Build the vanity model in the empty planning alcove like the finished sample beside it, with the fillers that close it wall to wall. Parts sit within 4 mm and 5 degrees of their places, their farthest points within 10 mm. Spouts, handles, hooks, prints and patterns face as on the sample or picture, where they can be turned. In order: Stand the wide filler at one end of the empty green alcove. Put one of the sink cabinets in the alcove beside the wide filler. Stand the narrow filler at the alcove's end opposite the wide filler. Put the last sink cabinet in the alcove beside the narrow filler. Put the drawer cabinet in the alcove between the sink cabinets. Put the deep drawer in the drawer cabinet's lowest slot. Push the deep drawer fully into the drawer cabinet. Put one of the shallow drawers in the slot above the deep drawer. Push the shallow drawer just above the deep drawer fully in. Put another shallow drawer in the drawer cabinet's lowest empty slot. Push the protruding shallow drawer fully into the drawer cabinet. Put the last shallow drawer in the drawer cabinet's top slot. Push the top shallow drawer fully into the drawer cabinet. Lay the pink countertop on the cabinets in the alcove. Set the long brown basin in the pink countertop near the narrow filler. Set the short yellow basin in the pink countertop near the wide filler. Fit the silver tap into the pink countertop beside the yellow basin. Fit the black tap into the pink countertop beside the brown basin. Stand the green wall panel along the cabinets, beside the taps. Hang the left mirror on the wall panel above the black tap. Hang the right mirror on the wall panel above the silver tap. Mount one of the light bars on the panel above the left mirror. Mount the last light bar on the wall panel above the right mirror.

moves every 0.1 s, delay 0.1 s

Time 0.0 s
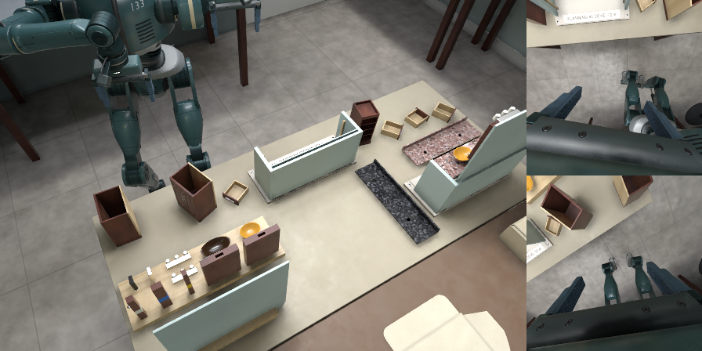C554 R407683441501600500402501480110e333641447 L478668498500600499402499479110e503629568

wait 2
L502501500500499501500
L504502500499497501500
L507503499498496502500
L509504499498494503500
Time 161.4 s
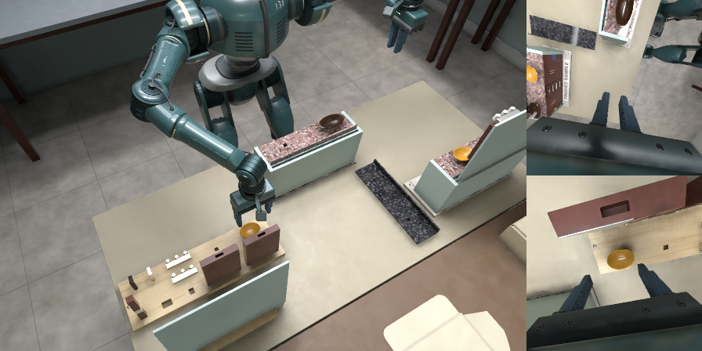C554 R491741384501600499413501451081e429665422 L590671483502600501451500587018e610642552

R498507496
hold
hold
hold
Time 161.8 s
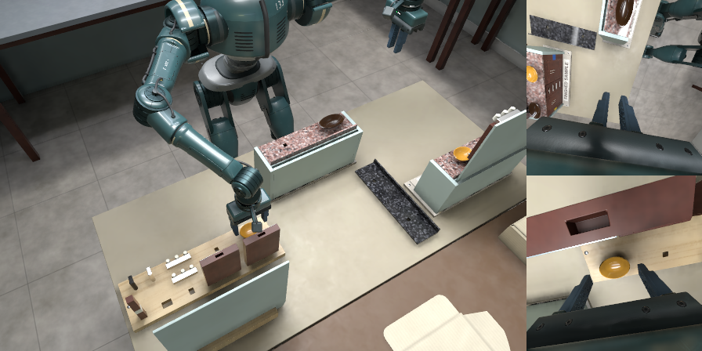C554 R489746381501600500413501451081e430668422 L590671483502600501451501587018e610642552

hold
R499506501499500501500
R499512501
R500516501
R499517501500501500500
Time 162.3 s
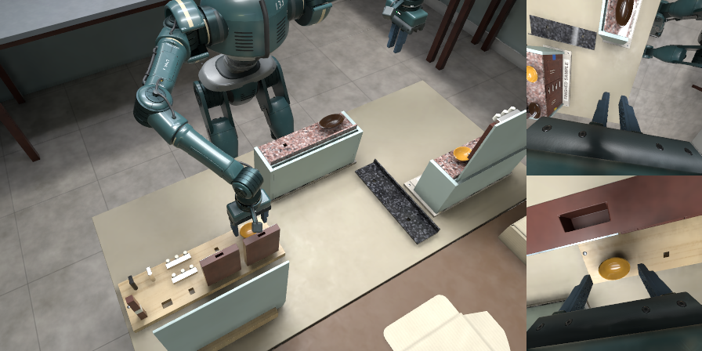C554 R489748381500600499413500451081e430669421 L590671483502600501451501587018e610642552

R499515500
R500512500
R500507500
R500503500500500500478
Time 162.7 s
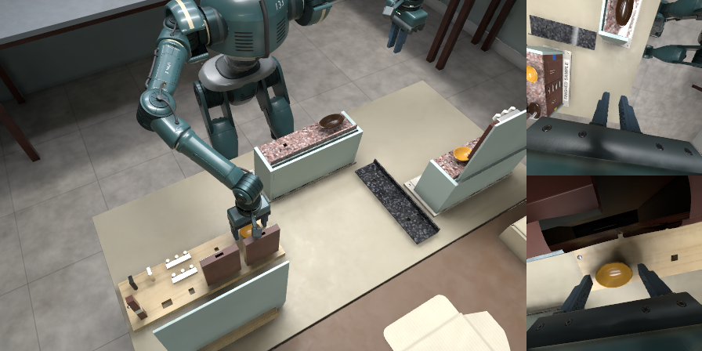C554 R489755382500600499412500452081e431672421 L590671483502600501451500587018e610642552

hold
hold
hold
hold
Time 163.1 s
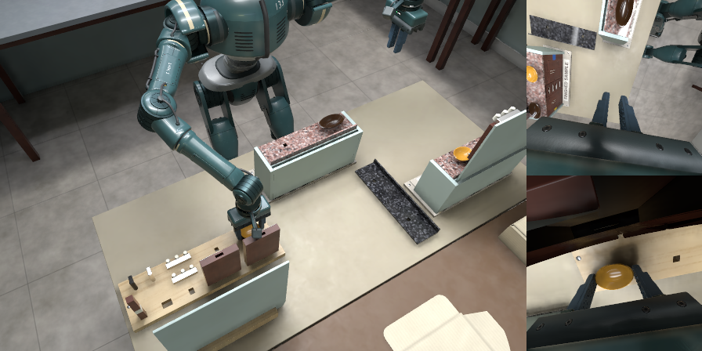C554 R489755382500600499412500452063e431672421 L590671483502600501451500587018e610642552

hold
R500499500500500500495
R500493500
R500485501
R500478507
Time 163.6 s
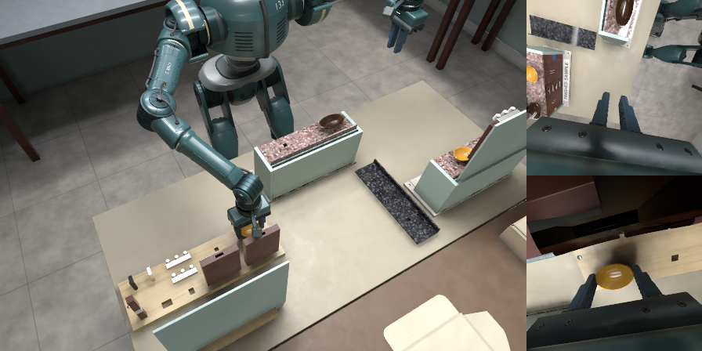C554 R489753382500600499412500452063e431672421 L590671483502600501451500587018e610642552

R499473514
R500464522
R500456528e481472505
R500452532
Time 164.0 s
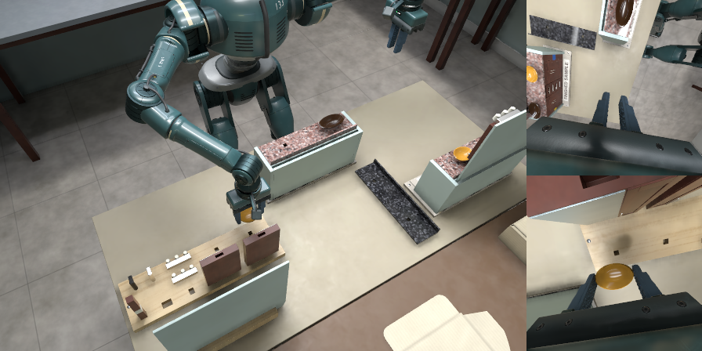C554 R489740389501600499412500452063e425665422 L590671483502600501451500587018e610642552

R500452533
R501454535
R504457538
R509464544
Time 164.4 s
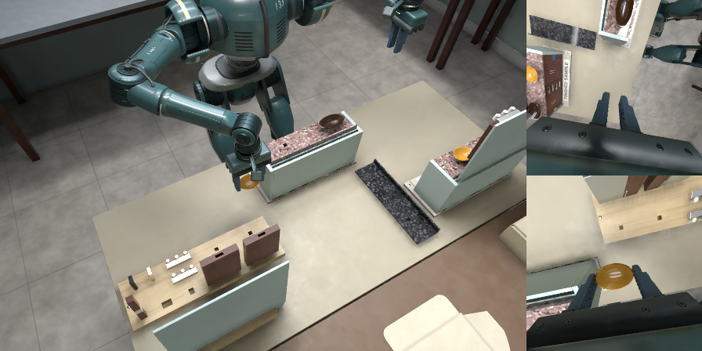C554 R489720404501600499412500452063e418654425 L590671483502600501451500587018e610642552

R515473548
R521485550e515483501
R526494550
R533499545
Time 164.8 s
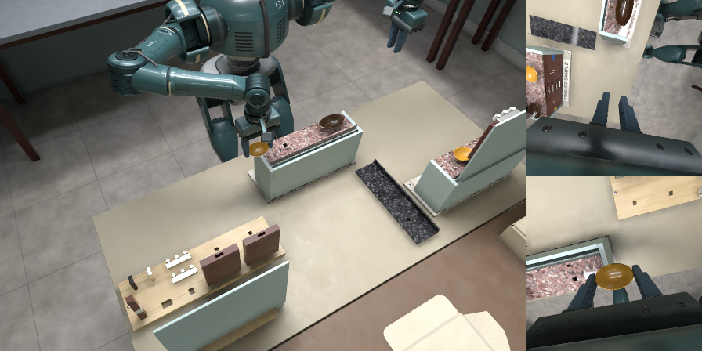C554 R496710424500600499412500452063e420647426 L590671483502600501451500587018e610642552

R539501536
R538505522
R532509508
R519513501
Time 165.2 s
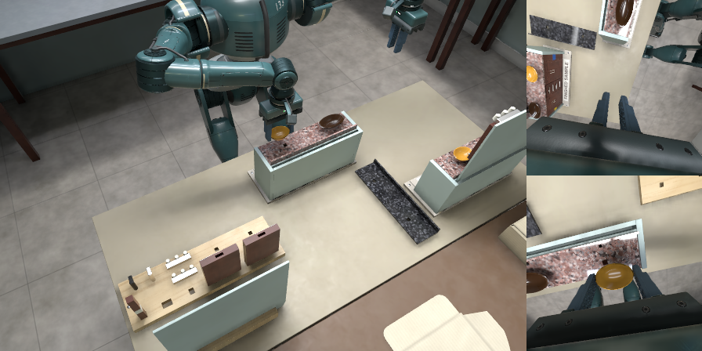C554 R511711438500600500412500452063e436644425 L590671484502600501451500587018e610642552

R508514500e509503499
R501510500
R500504500
hold
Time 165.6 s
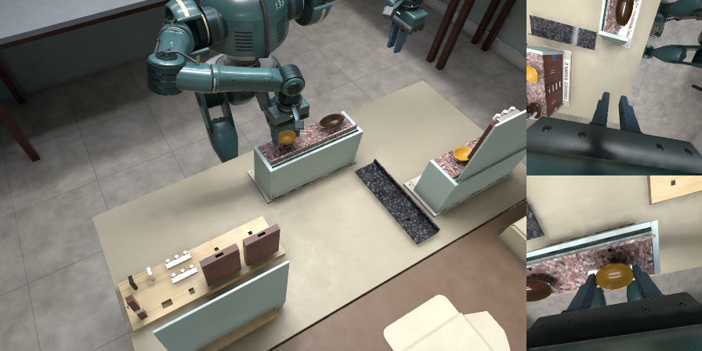C554 R515716438501600500412500452063e442646425 L590671483502600501451501587018e610642552

R500500499
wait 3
R500501500
R499503500500499500500
R499505500
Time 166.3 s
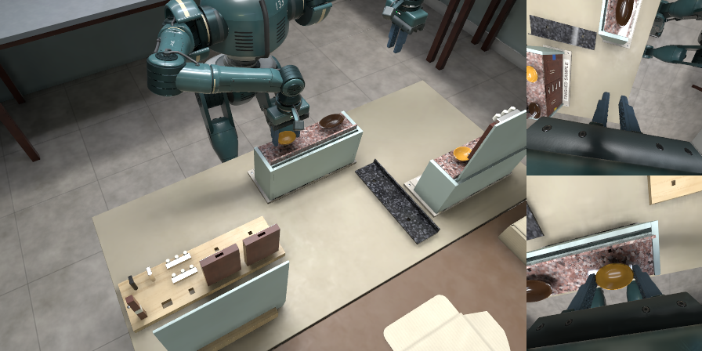C554 R515716438501600500412500452063e442646425 L590671483502600501451500587018e610642552

R499506500
R500506500
R500506499
R500507499
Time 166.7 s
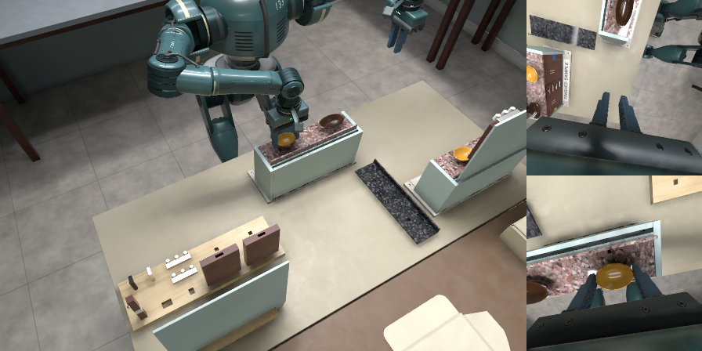C554 R515718438501600500413501451063e442647424 L590671484502600501451501587018e610642552

R500507499
R500506500
hold
hold
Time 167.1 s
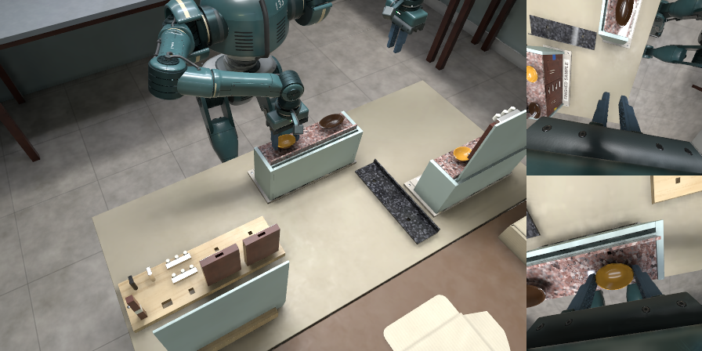C554 R515720438501600500413501451063e443648424 L590671484502600501451501587018e610642552

R500500500
hold
hold
hold
R500500500500500500512
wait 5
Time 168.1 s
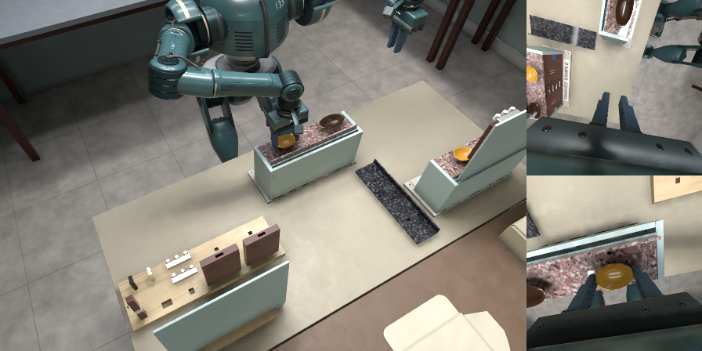C554 R515720438501600500413500451063e443648424 L590671483502600501451500587018e610642552

hold
hold
hold
R500495500
R500489500
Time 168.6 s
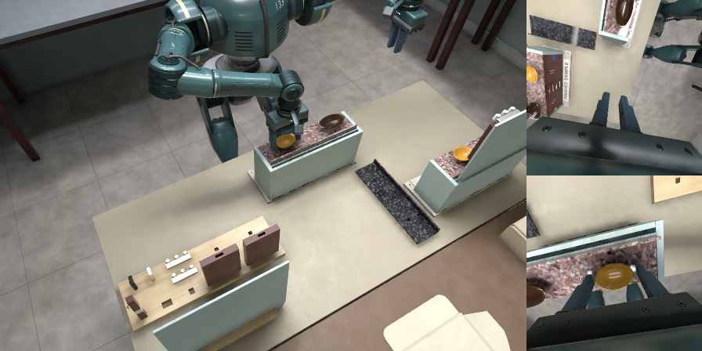C554 R515720438501600500413500451075e443648424 L590671483502600501451500587018e610642552

R500480500
R500474500
R500475500
R500481500
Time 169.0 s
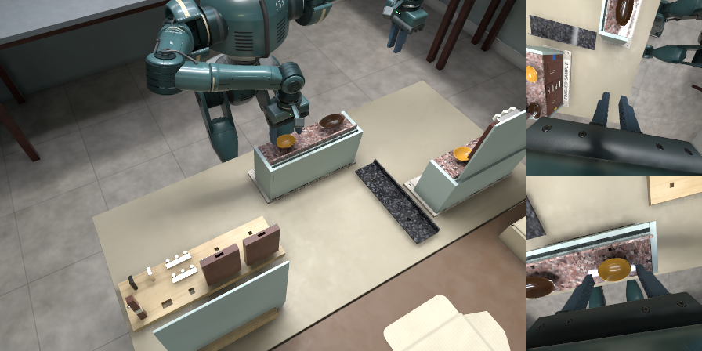C554 R515712438501600500413501451075e441645425 L590671483502600501451500587018e610642552

R500489500
hold
hold
hold
